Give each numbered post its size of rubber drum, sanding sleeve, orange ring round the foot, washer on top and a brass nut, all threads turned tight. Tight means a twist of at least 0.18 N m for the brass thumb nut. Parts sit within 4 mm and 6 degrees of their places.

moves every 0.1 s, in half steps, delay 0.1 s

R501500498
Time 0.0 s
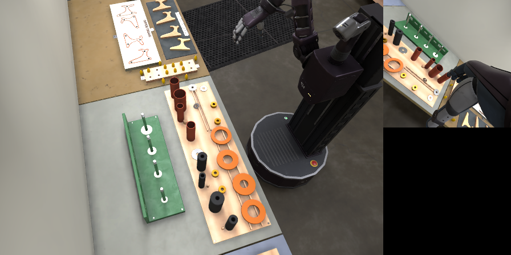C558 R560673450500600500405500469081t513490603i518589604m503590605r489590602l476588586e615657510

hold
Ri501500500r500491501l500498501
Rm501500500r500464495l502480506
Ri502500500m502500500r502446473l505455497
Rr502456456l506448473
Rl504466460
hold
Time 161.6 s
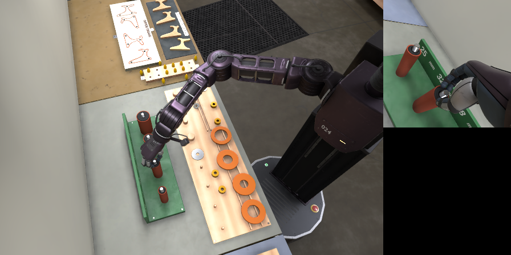C558 R473726348498600498424498435020t512523604i520554605m505556605r492534556l482533550e531674417

hold
Rm500501501
Rt501505499i500499500m500499500r500500499l500500499
R502520501
R502504501t501502499i500501500m500501500
R502488499t500498500i500503500m500502500
R502476499t500497500r500500501l500500501
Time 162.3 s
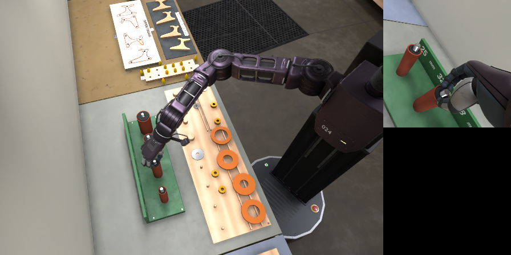C558 R473726349500600499424499435020t513524604i520555605m505557605r492534555l482533549e531674417

R504474499t500496501i500503501m500501501
hold
R504494499t500499500
R502498499
hold
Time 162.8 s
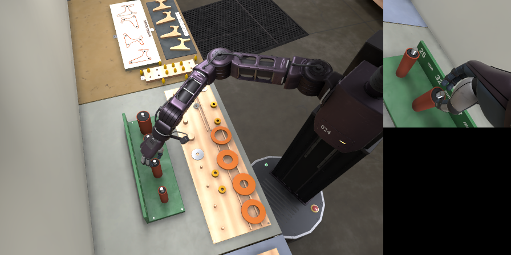C558 R473723349500600500424500435026t513520604i520559606m505558606r492534556l482533550e531672417

hold
Rt500494501i501508500m500504500r500500501
Rt500477501i500525498m500517500r499501512l501499503
Rt499462494i499537492m499533495r497520535l499506525
Rt499460488i497540486m498544487r495555538l495534538
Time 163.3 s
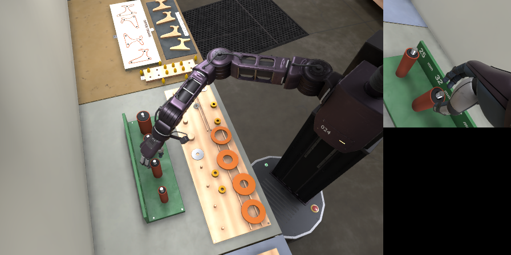C558 R473723349500600500424500435065t512500605i520581604m505574606r491535570l483531557e531672417

Rt500469484m498533488r498575518l491566521
Rt500483489i499516490l490566496
Rt501493494m500509494
Rt501497497r501509495l500515487
R502496499t501502501i500493506m500494505r501495505l504495505
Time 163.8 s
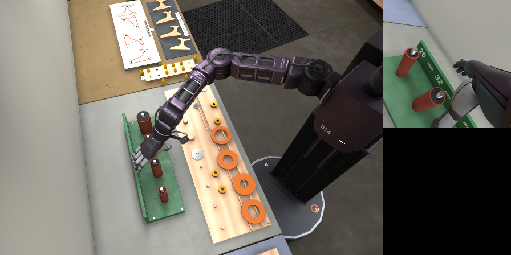C558 R473723348500600500424500435081t513469590i518610590m503610592r489609589l472603572e531672417

R502478499t500510508i500487510m500488509r501489509
R504462501t500511509i500487510m500488509r500488509l503491509
R518462511498498499500t500510507i500492505m500494504r500494504
R536476523497494497500t500506503i500496502m500496502r500496502
R558498541494490493500m500499500
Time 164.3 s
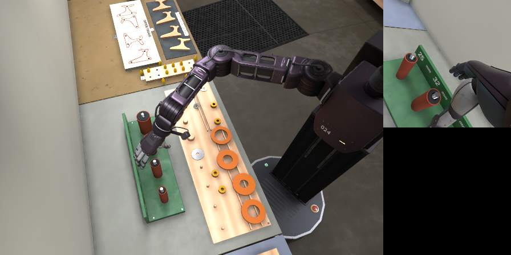C558 R476716351501600499425500434081t513481599i518596600m503597601r490598598l476594581e532670421

R576516555491488490500t500497497i500497501m500498501
R586528560488486489500t500494497i500499500
R589536562490486488500t500501501
R589540562490486488500t500503502i500499501
R586542560490486488500t500502501i500501500
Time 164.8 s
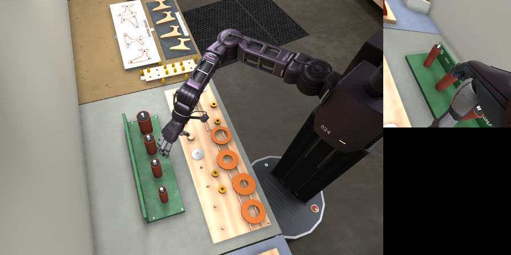C558 R497723365510599491433500426081t513481599i518594601m503596602r490597598l476594582e544669442

R586544560490484488500t500501500
R586544558490484486500t500501500
R584542559490486486500t500502501
R584542561490486488500
R584544559488486489500e547486540
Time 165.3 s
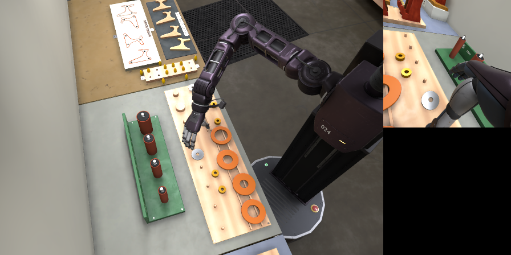C558 R519734380521596484444499417081t513483600i518595601m503596602r490597598l476594582e557663455

R581544556490486488500e543500533
R575542551491486490500
R565538546493488492500
R549530532494492493500
R530522518
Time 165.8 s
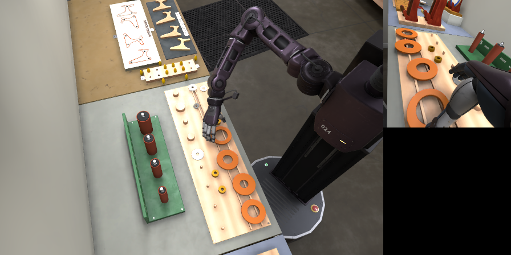C558 R537744393531593479452496412081t513483600i518595601m503596602r490596598l476594582e567664462

R512512507499498498500
hold
R501500498
R501500498
hold
R499506498
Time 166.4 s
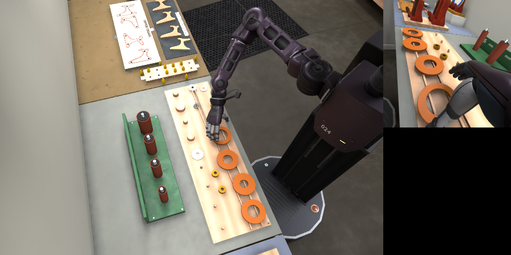C558 R539746394532593479453496412081t513483600i518595601m503596602r490596598l476594582e567664462

R501518498
R501528498
R501532498
R501530498
R501524498
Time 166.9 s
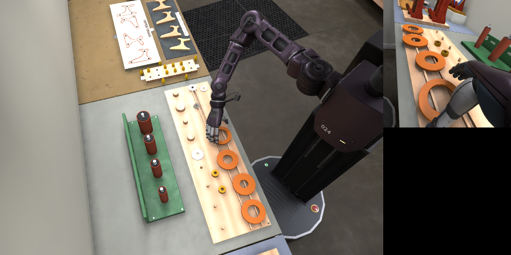C558 R539752394532592479453496412081t513483600i518595601m503596602r490596598l476594582e564667461

R499516498
hold
R501502498
hold
Rt500511504i500488504m500489503r500489504l500492506
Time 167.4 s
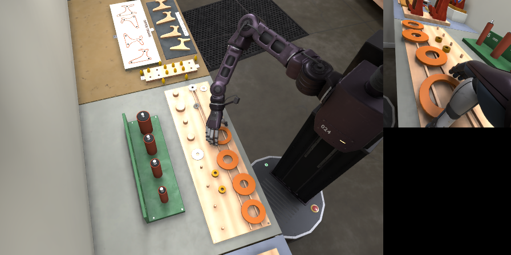C558 R539755394532593479453496412081t513483600i518595601m503596602r490597598l476594582e563669460

hold
Rt500510504m500490503r500490503
Rt500498499i500505498m500505499r500500501l500499501
Rt500503501i500504499m500505499
Ri500503499
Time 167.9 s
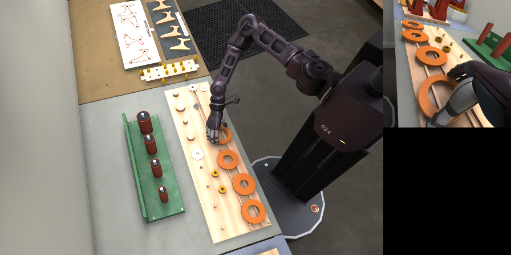C558 R539755394532593479453496412081t513489602i518590603m503591604r490588602l476587586e563669460

Rt500505502i500497502m500498501r500498500l500499501
Rt500504501r500498500
Ri500497501
Rt500505501i500496501m500494501r500498500l500498501
Rt500508502i499494502r500495500l500496502
hold
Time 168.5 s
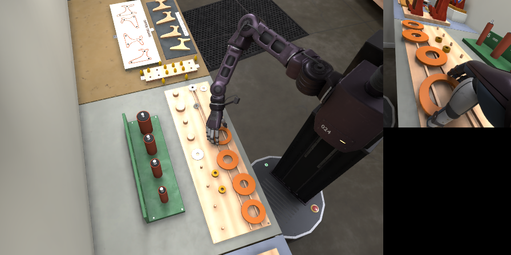C558 R539755394531593479453496412081t513492604i518589604m503590605r490585602l476584588e563669460

Rm500496501
R496490499500502500500r500499500
R487474500500508500500
R471462500502516499500
R452460501502528499500
